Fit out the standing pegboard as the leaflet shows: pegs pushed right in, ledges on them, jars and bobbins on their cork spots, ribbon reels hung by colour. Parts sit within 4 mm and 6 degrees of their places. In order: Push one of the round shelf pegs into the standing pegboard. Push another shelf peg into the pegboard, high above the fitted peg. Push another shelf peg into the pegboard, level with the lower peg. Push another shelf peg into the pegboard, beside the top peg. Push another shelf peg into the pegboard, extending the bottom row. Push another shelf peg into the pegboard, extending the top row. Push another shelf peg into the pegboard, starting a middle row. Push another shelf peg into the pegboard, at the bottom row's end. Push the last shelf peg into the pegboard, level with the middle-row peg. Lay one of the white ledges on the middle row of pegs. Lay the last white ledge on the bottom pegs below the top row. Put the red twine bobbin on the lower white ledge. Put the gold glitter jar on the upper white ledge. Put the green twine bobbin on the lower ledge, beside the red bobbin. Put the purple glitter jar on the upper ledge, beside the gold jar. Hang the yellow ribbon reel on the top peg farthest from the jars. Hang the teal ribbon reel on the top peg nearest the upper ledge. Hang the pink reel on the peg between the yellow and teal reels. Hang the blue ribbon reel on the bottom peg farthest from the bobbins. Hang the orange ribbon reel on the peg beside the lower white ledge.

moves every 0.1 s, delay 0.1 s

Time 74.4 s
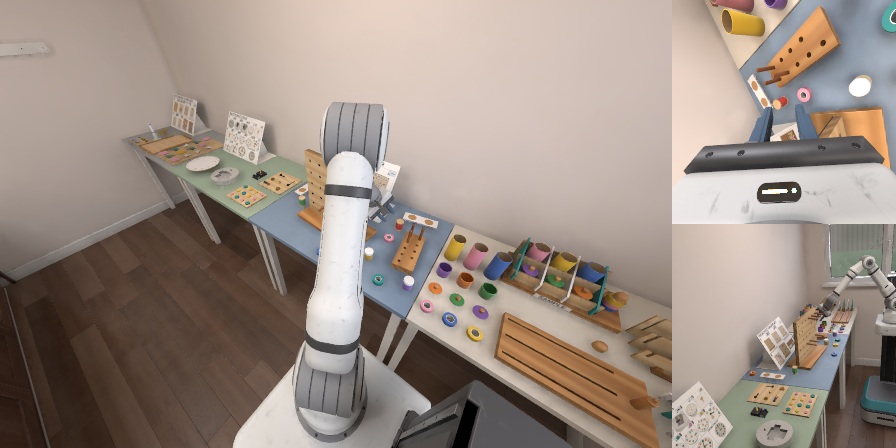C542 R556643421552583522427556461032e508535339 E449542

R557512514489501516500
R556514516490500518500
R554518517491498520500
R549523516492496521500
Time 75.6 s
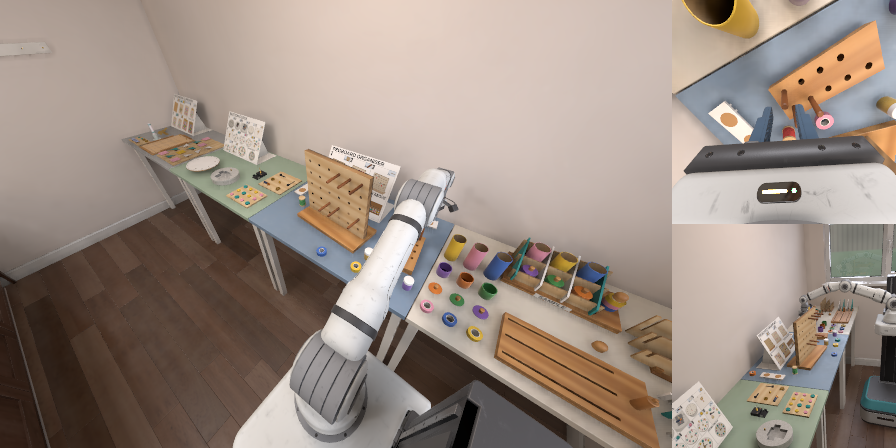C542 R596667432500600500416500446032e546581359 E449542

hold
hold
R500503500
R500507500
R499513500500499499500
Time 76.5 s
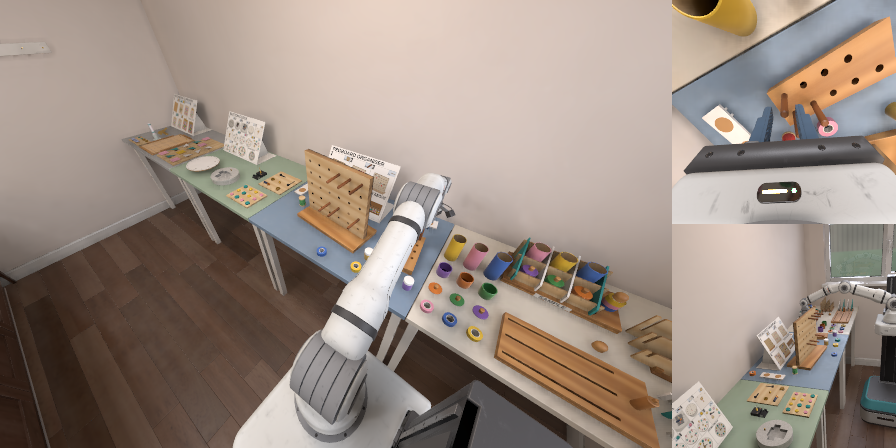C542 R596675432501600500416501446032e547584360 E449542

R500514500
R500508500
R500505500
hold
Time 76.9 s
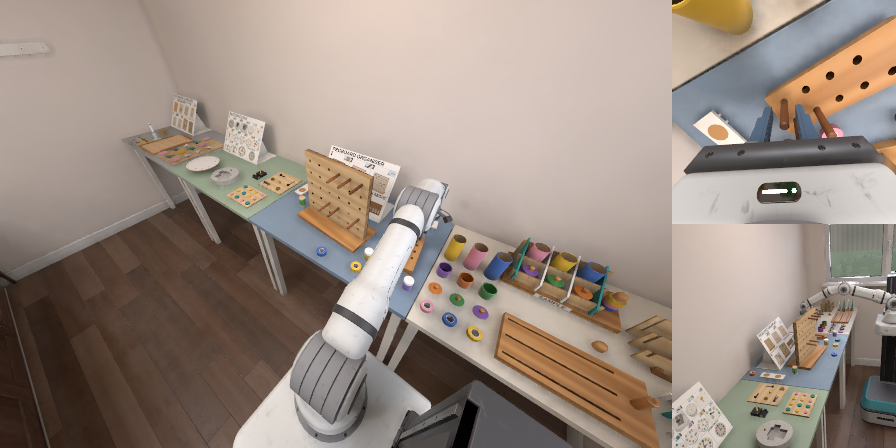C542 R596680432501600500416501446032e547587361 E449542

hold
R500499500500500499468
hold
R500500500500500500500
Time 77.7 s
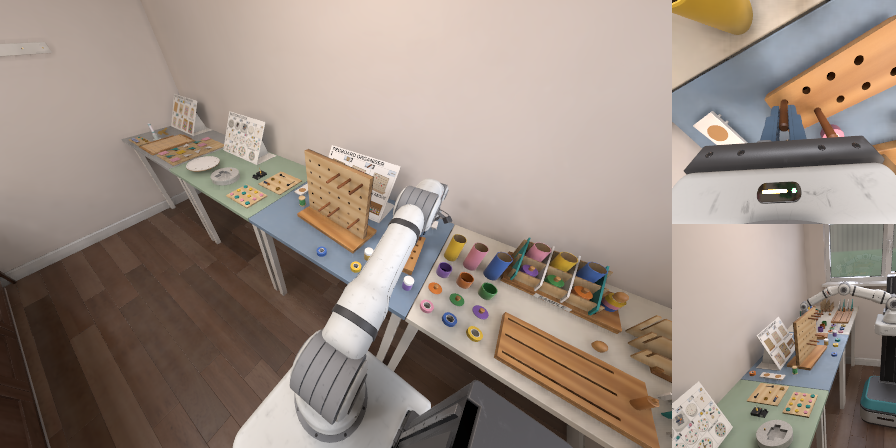C542 R596681432501600500416501446011e547587361 E449542

hold
R500496500
R500491500
R500484500
R499478500500500499500
R496470498501502496500
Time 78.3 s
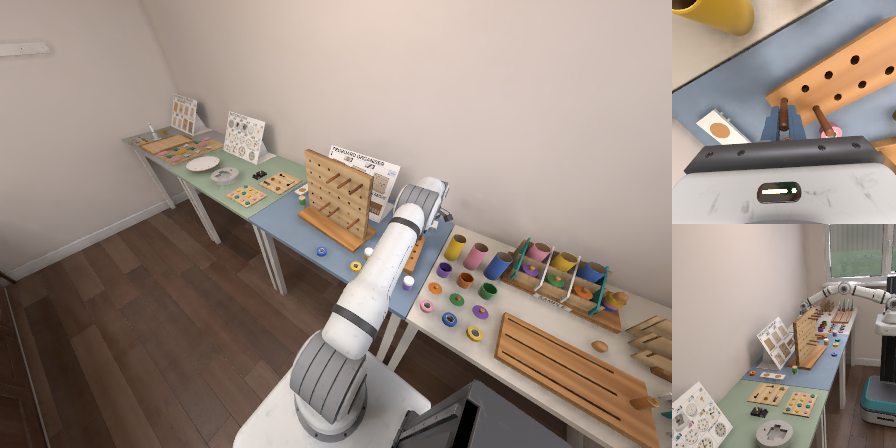C542 R596676432501600500416501446011e546583360 E449542

R492464495503504492500
R483458491505506488500
R473456487507507484500
R463458484508507482500
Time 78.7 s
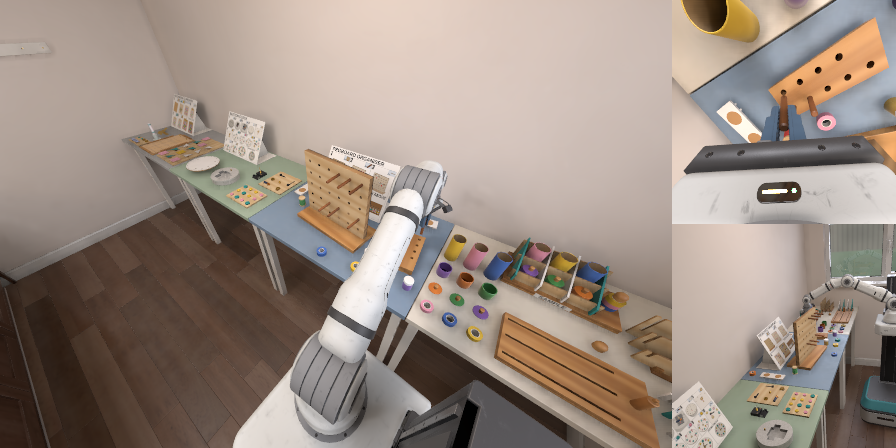C542 R589657429519598507414520454011e535559353 E449542

R457463483509506483500
R453469484509504484500
R450474486510503485500
R448478488511503487500
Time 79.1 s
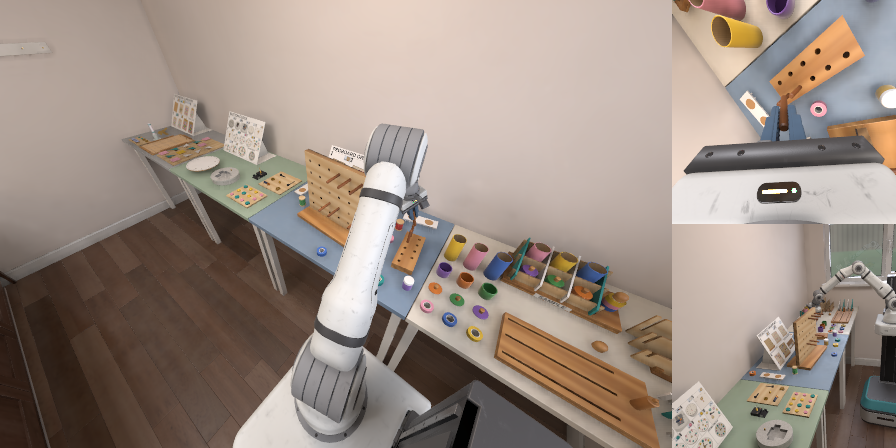C542 R572644423541590517418545463011e516538340 E449542

R447481490511502488500
R445484492512501488500
R443487495513501489500
R442489498513500490500
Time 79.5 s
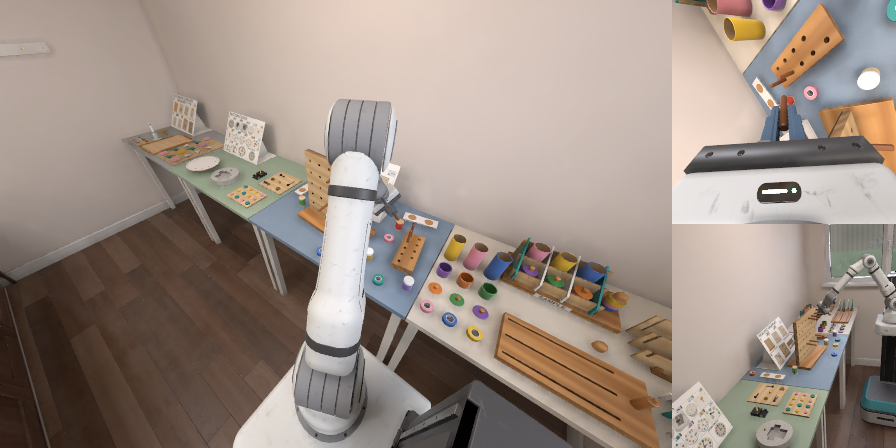C542 R548637419557576531428565475011e500530332 E449542

R442491500514500490500
R441494503515500491500
R440496506516499492500
R441498509517498493500
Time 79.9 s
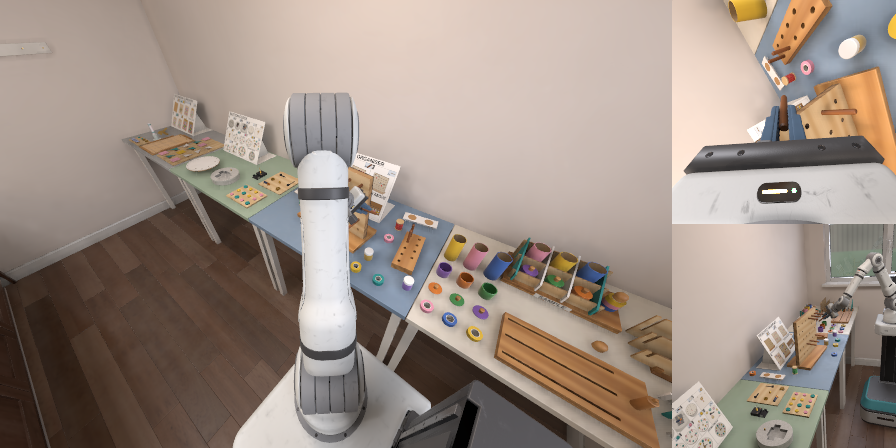C542 R522633420567559545438578490011e487530332 E449542

R441499513518498493500
R441501518519498494500
R442502522521498495500
R446503528522498496500
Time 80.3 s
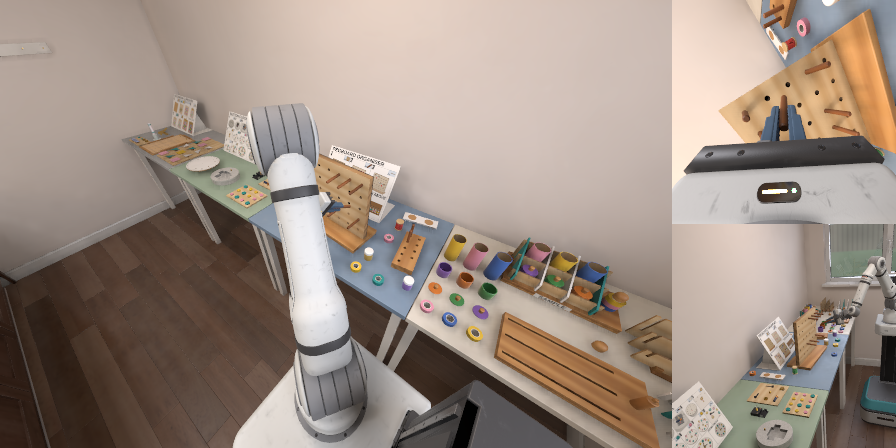C542 R496633427570537561447584511011e471538340 E449542

R451503534523497497500
R461503542523497498500
R473502546522498499500
R489501543518499500500
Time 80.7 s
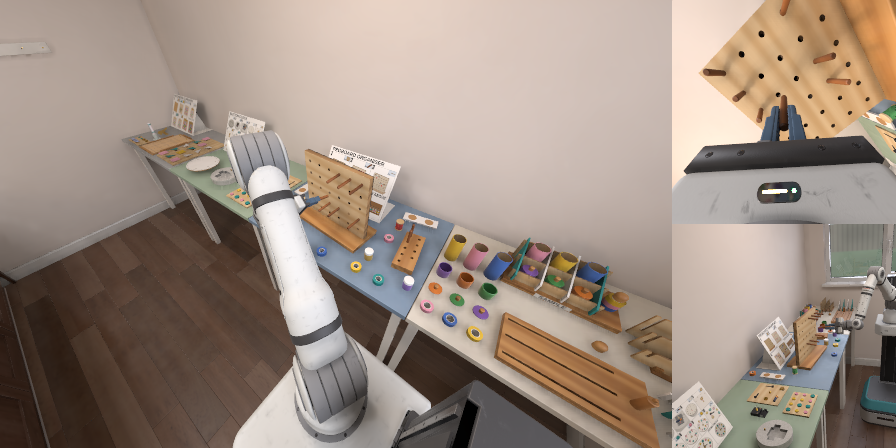C542 R475634445570509571449576540011e459555353 E449542

R501500536512499500500
R507499523506499500500
R507499512
R505499504
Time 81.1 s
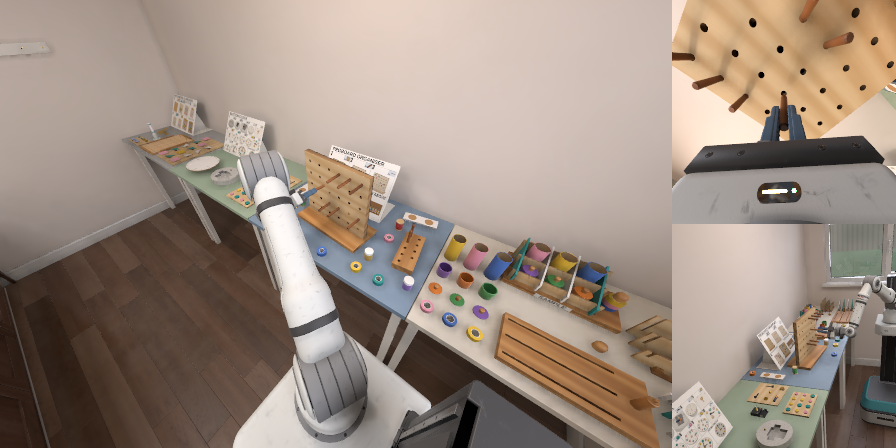C542 R476634455569500572449571549011e459562359 E449542

R503499501500500500500
hold
hold
hold
R502499502
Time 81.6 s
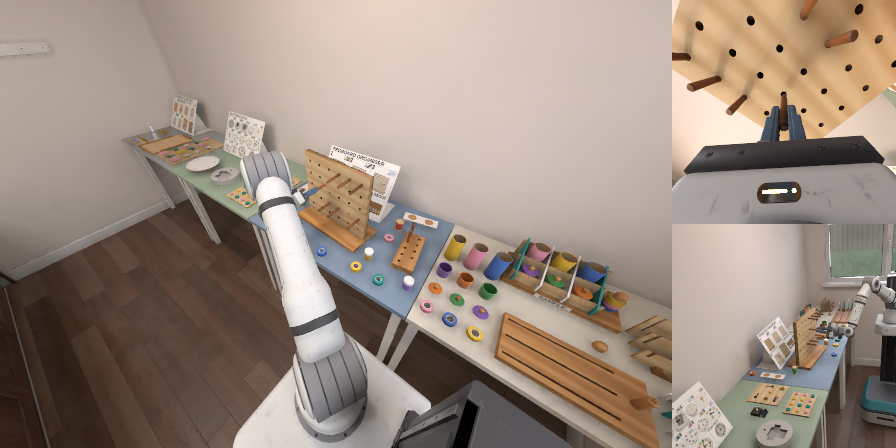C542 R477634456569500572449571549011e460562359 E449542

R504499503
R506499505
R507499507501499500500
R507499508
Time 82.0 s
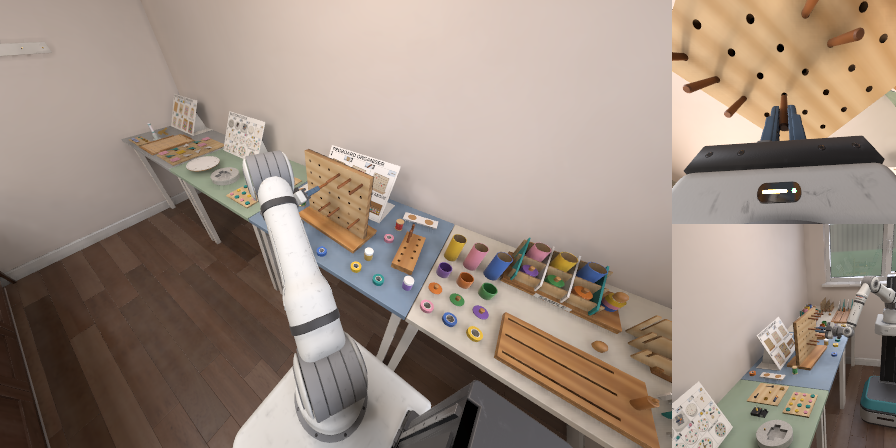C542 R479634458569500573449571549011e461563360 E449542

R507500508
R508500508
R508500508
R509500508500500499500
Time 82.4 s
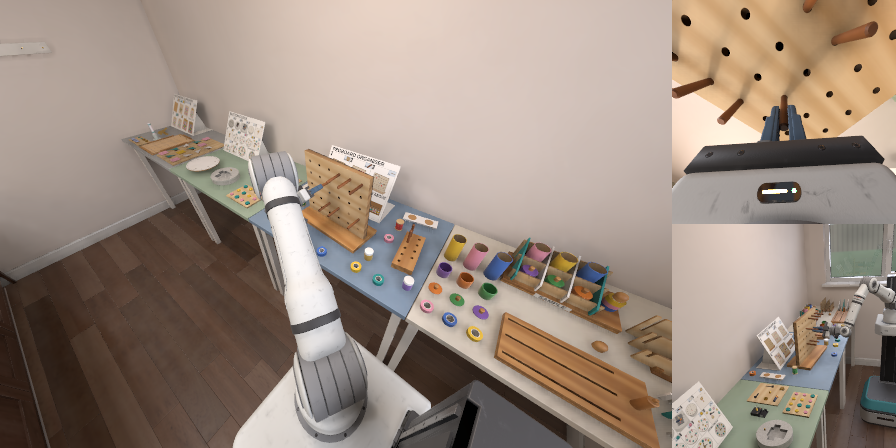C542 R482634462568499573449571549011e463564361 E449542

R509500508
R507500506501500499500
R504500504502500498500
R502500502502501498500
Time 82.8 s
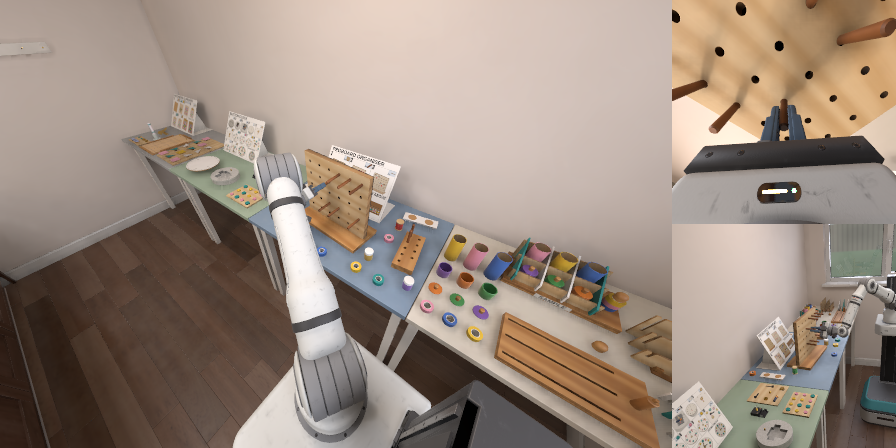C542 R485634465568497573450571549011e465566363 E449542

R501500500502501499500
hold
hold
R501499500500500499517
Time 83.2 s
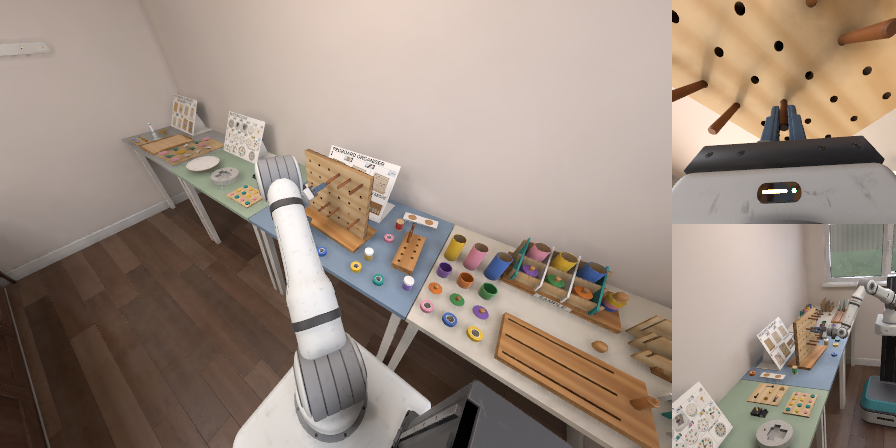C542 R485634465568496573451571550011e465567364 E449542

hold
R501500500
hold
R499500499
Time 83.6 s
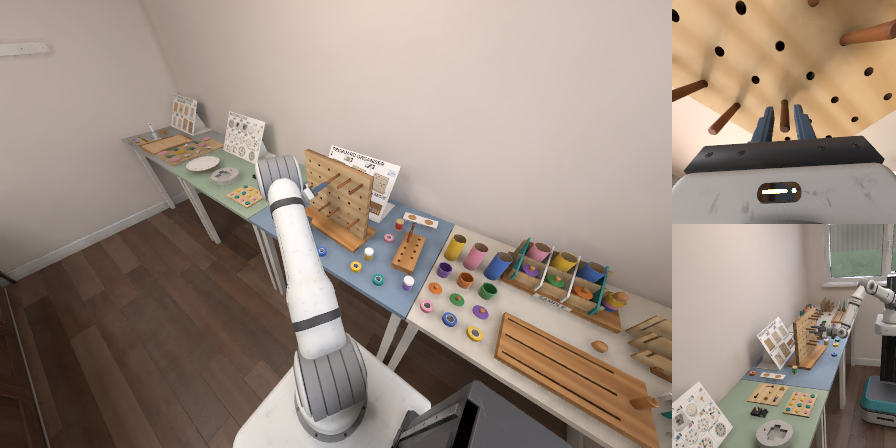C542 R485634465568495573451571551028e465567364 E449542

R496500496
R492500491
R486499484
R481499477499500501504
